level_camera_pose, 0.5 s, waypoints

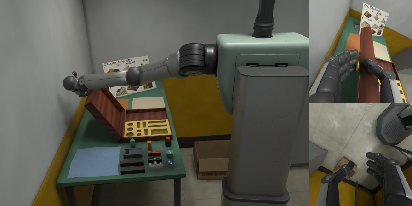R 666 725 1306, 0 100 0, -73 0 -68, 30, tips 0 -25 145, 23 23 147, 0 23 146, -23 23 146. L -424 579 1456, 12 51 85, 94 -33 6, 15, tips 0 17 145, 23 -15 146, 0 -16 146, -23 -14 146. Base. Camera 858, -2 42 91, 100 4 0
R667681576500600500427500432030t500500500i500500500m500500500r500500500 L394645614512551585594467506015t500500500i500500500m500500500r500500500 B500500500

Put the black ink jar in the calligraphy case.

R666681576500600500427500432030i500500499r500499499 L393645614512551585594467506014
